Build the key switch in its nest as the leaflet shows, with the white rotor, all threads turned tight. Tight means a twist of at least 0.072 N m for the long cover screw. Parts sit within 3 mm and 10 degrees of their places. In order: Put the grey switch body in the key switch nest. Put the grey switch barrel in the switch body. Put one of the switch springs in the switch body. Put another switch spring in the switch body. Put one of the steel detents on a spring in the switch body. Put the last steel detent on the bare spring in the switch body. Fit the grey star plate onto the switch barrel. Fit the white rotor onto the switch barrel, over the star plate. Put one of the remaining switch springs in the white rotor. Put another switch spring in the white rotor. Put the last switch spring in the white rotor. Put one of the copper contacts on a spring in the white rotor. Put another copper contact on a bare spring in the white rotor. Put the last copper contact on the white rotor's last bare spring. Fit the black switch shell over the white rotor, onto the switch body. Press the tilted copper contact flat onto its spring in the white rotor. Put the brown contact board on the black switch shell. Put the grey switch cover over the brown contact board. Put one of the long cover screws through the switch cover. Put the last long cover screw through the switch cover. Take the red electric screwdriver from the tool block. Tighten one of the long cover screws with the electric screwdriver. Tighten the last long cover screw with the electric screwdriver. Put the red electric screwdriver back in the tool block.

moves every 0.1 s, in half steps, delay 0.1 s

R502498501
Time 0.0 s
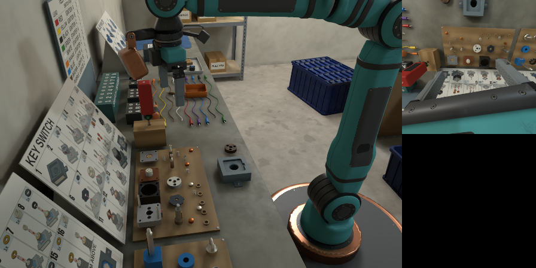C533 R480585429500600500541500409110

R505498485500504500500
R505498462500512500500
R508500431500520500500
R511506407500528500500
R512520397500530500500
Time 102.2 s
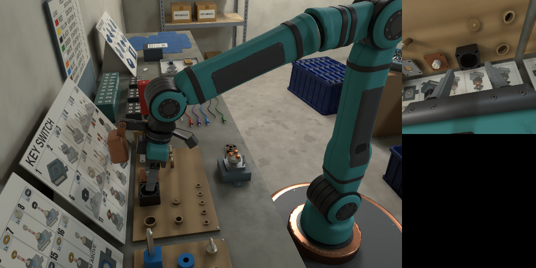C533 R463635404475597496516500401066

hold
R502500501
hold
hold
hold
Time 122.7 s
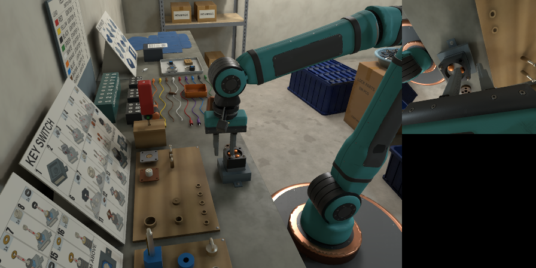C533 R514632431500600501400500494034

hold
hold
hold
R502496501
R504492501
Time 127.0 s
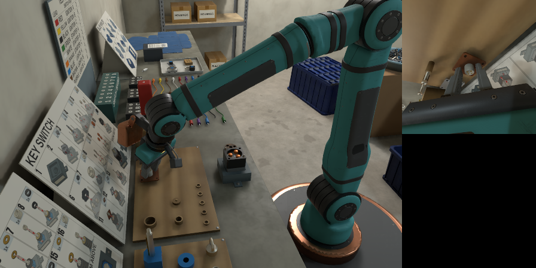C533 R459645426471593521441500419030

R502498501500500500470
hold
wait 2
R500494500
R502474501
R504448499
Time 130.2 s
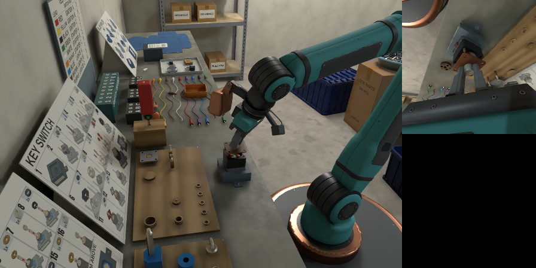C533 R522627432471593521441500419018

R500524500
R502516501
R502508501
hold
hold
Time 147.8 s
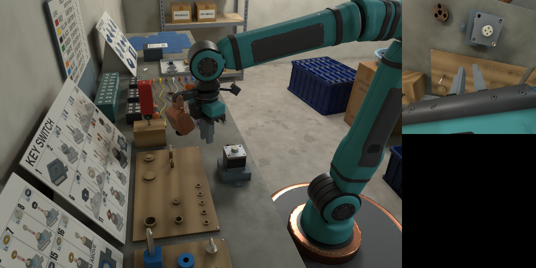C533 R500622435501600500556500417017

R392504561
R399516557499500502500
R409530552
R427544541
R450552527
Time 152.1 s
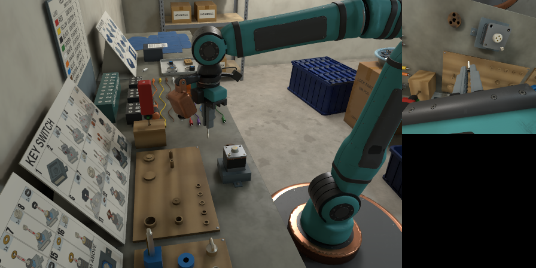C533 R508616442500600500556500417008

R621498474
R598498479
R562498487
hold
hold
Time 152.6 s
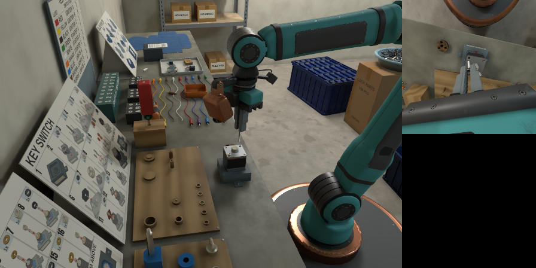C533 R527616438500600500556500417008

hold
hold
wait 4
R499514502499498498500
R499528504495498496500
R499536504
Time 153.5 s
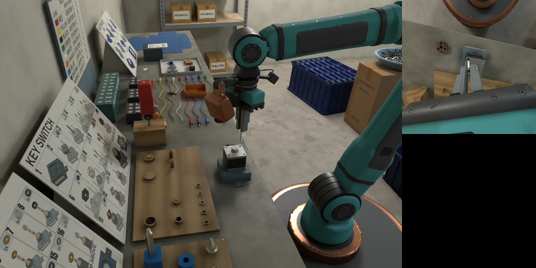C533 R527616438500600500556500417008

R501536502
R501542502
R502548501
R502550501
R502542501
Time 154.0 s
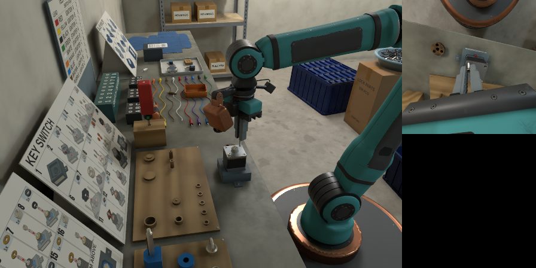C533 R526626438502600498556497417008

R502526501
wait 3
R502502501500500500540
R502502501500500500540
R502502501500500500540
R500502500500500500540
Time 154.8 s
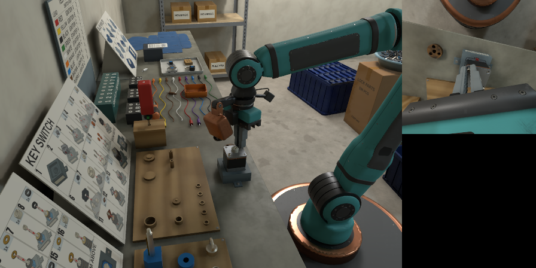C533 R527630438502600498556497417008

R500502500500500500540
R500498500500500500536
R502498501
hold
hold
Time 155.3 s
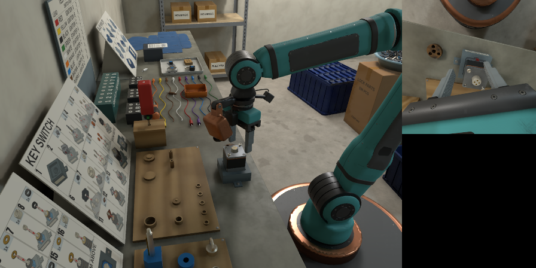C533 R526631438502600498556497417063

hold
R502484501
R502460501
R502428501
R502396501
R499374502
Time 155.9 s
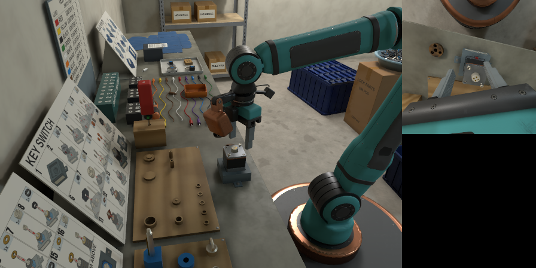C533 R527626438502600498556497417063

R497362503
R482366511499502502500
R462374522499506504500
R433394534498512506500
R407422545498516508500
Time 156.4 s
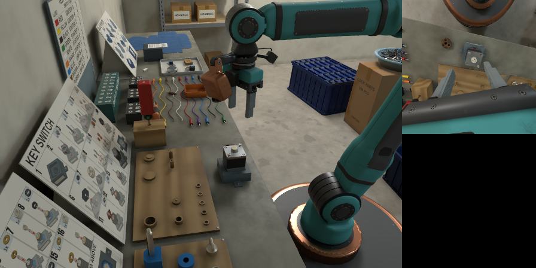C533 R523597440500600497555498416063

R387452556497520510500
R377476561497520511500
R374490564498522514500
R373496566498522514500
R372500566498522514500
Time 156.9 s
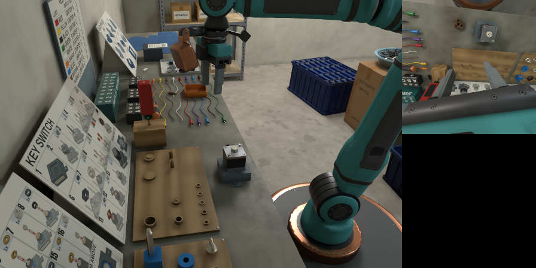C533 R500589451493600495543499410063

R371500568498522514500
R370500565498522514500
R372500566498522514500
R372498566497522516500
R372500566497522516500
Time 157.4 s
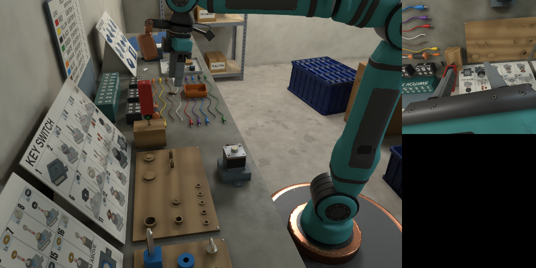C533 R476589463484599495530500405063

R383498561498520514500
R399498551498518512500
R428498537500512508500
R461498519500508506500
hold
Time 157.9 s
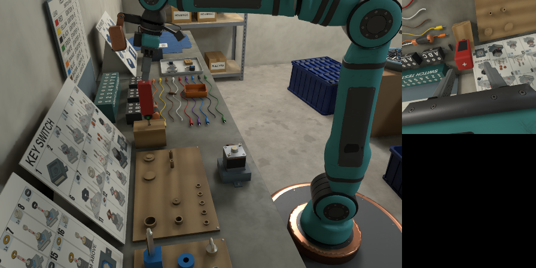C533 R452589475475597496516500401063

hold
hold
hold
hold
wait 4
R504518499
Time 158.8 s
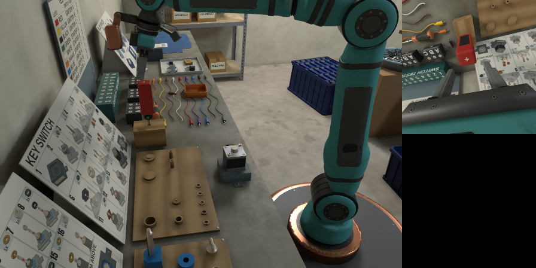C533 R451589475474597496515500401063

R504540499498500499500
R504564499
R502576501
R502580501
R502578499
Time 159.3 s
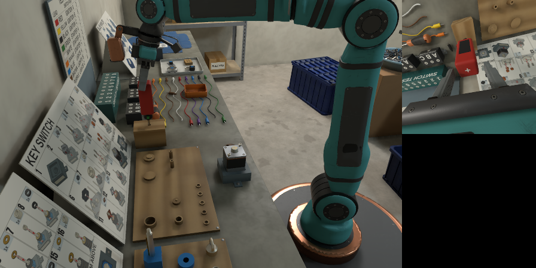C533 R451601475475597495515499401063

R504564499
R504546499
R504526499
hold
hold
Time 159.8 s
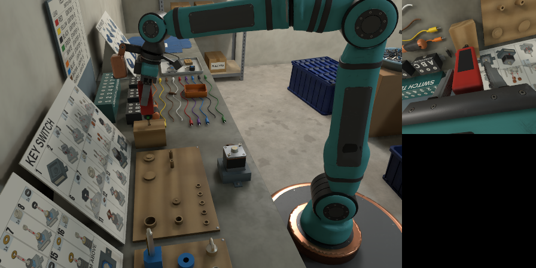C533 R451611475474597495515499401063

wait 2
R502496499500500500460
R502496499500500500460
R502496499502500501460
R502498499502500501460
R502498501500500500490
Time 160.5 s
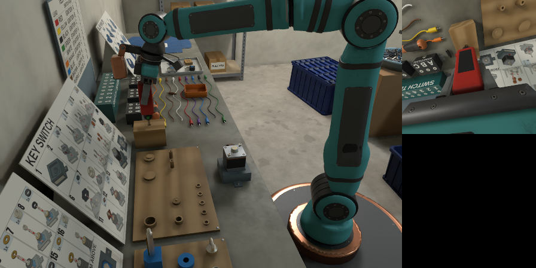C533 R451611475475597496515500401042

R502498501500500500490
R502484501500500500490
R502462499
R502428499
R502394499
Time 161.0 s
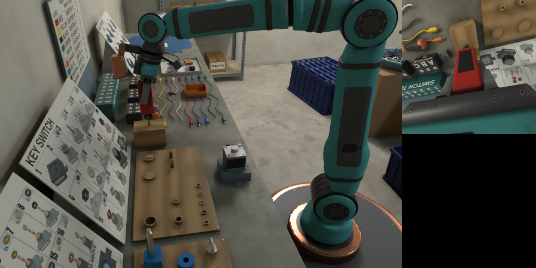C533 R451609475475597495515499401042

R507374498
R512366493
R537386482
R570420463
R602456447
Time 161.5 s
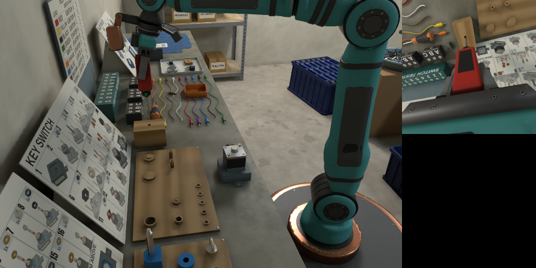C533 R453587475475597496515500401042

R618478440
R623490437
R623494437
R623496437
R623496437
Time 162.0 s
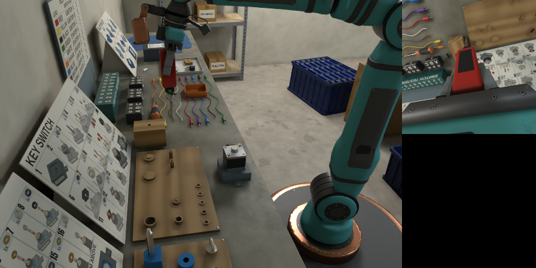C533 R477582462474597496515500401042

R623496437
R623496437
R623496437
R623496437
R618500440500500500500
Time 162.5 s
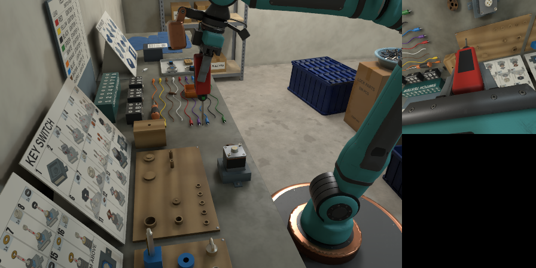C533 R502582449474597496515500401042

R615504443
R600514451
R581524460
R554524474
R529516486
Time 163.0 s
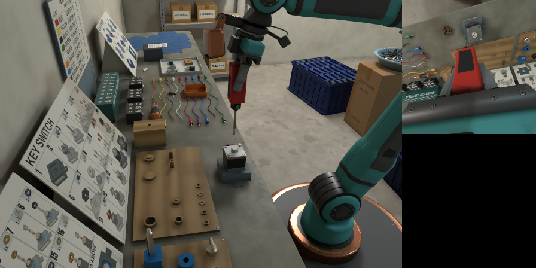C533 R523585438474597497515501401042

hold
hold
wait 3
R499496502
hold
R499498502
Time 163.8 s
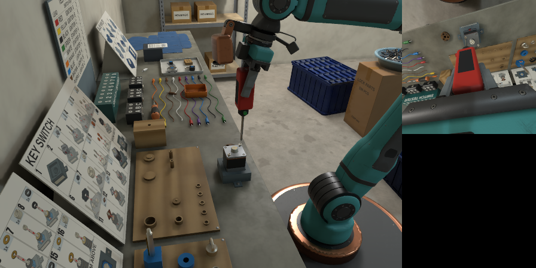C533 R525587437474597496515500401042

hold
hold
R499506502
R499514504
R499518504
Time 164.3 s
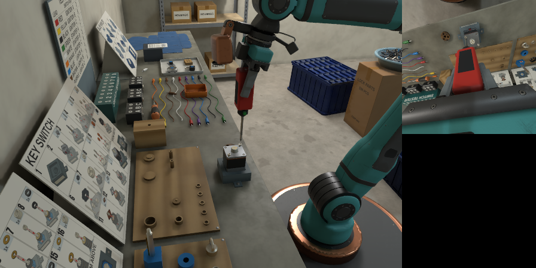C533 R525587437474597496515500401042

R499518502
R502514501
R502512501
hold
R500508500
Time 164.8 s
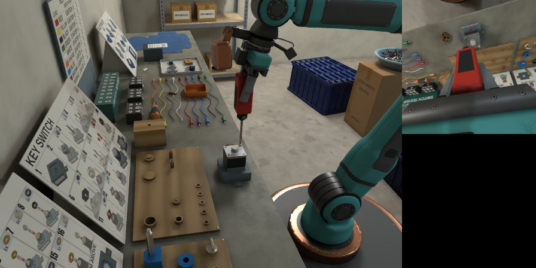C533 R525590438475597497515501401042

hold
hold
hold
hold
R498510501
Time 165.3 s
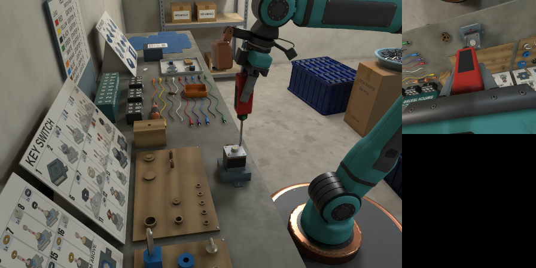C533 R525590438474597496515500401042

hold
R498512499
hold
hold
hold
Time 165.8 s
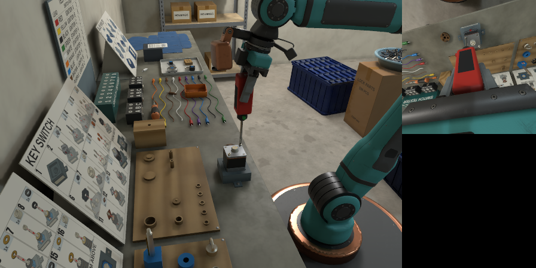C533 R525591438474597496515501401042

hold
hold
hold
R499510502
hold
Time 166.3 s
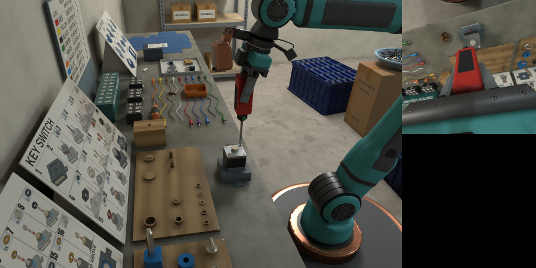C533 R525591438474597497515501401042

R500510500
R498510499
hold
hold
R498510499
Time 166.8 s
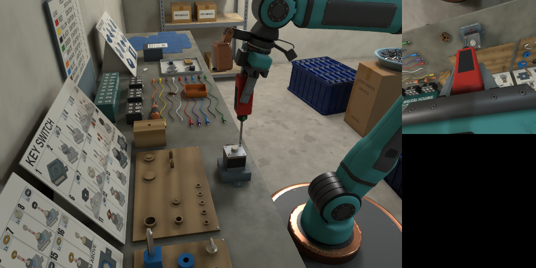C533 R525591438474597497515501401042

hold
R500510500
hold
hold
R498510501
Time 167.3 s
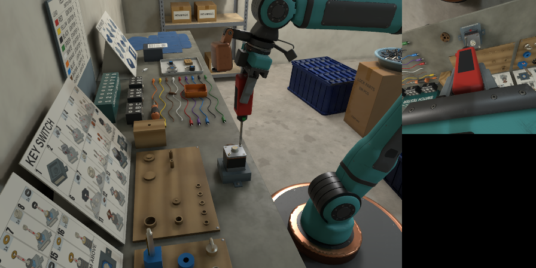C533 R525591438474597496516500401042

R498510501
hold
hold
hold
hold
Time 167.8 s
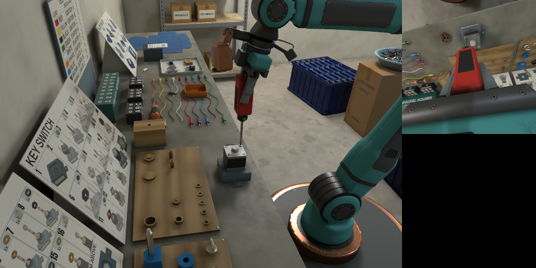C533 R525591438475597496517500401042

hold
hold
hold
R498508501502502501500
R498504501502500501500
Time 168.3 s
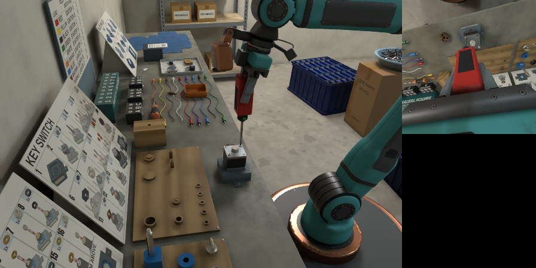C533 R525591438475597495517500402042

R498500501
R498496499501498502500
R498486499
R497474497
R490466484499502502500
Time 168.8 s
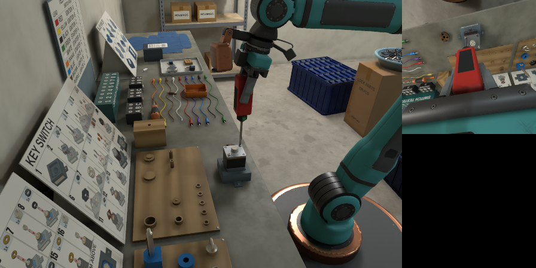C533 R524590437474596495518500402042

R480466469
R468480455500504500500
R462488447
R463496449500504500500
R468500455
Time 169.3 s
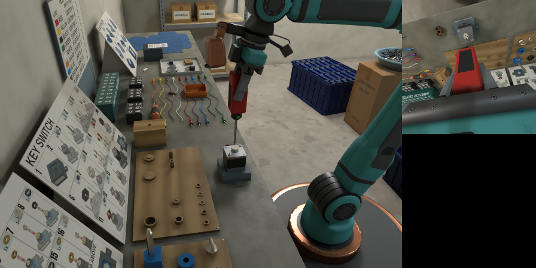C533 R519586430474596496516501401042

R480500471
hold
hold
hold
hold
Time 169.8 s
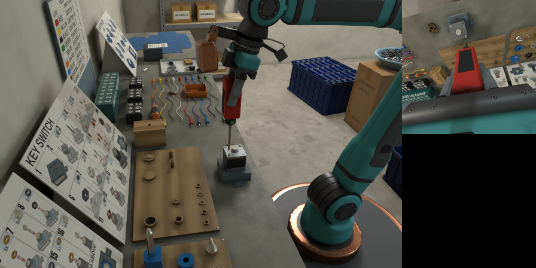C533 R515587425474596496516500401042

hold
R504506501
R504514501
R504518501
R504516501498500499500
R502512501
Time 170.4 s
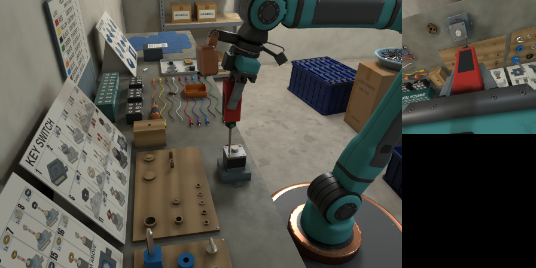C533 R516590425474596496516500401042

R502510501
R501508502
hold
hold
hold
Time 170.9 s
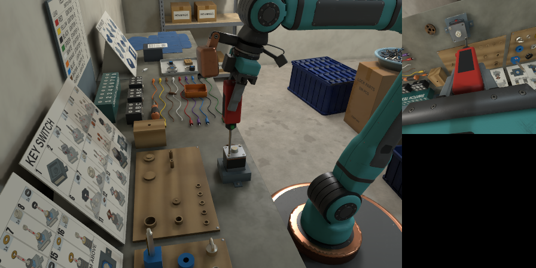C533 R516590425474596495516499401042

hold
hold
hold
R502508501
R502510501
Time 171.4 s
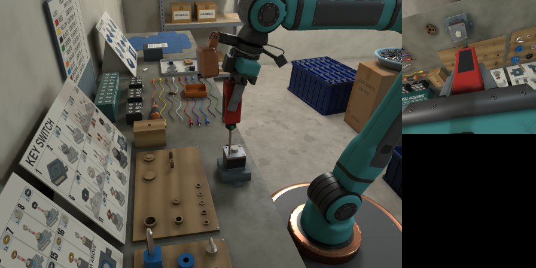C533 R516591425474596495516499401042

hold
hold
R500510500
hold
R500510500
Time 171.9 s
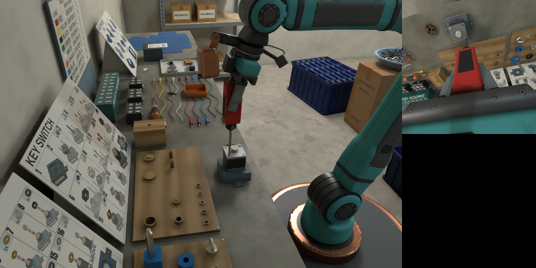C533 R516591425473596495516499401042

hold
hold
R499510502
hold
hold
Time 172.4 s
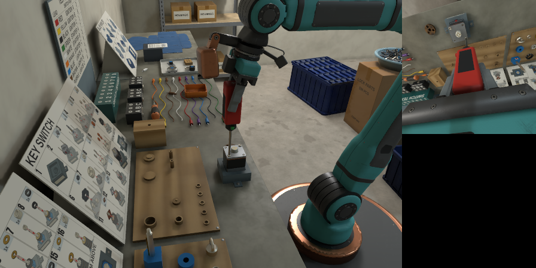C533 R516591425474596495516499401042

R502510501
R502510501
hold
hold
hold
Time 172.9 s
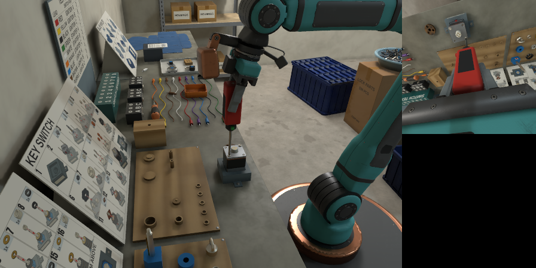C533 R516591425473596495516499401042

R500510500
hold
hold
hold
R502510501
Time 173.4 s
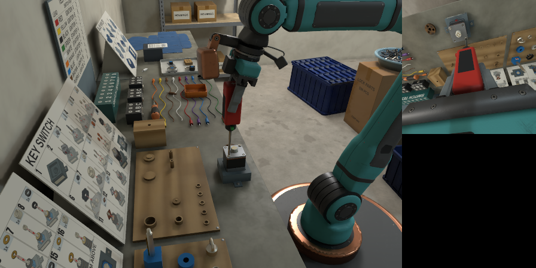C533 R516591425473596496517501401042

hold
R501512502
hold
hold
hold
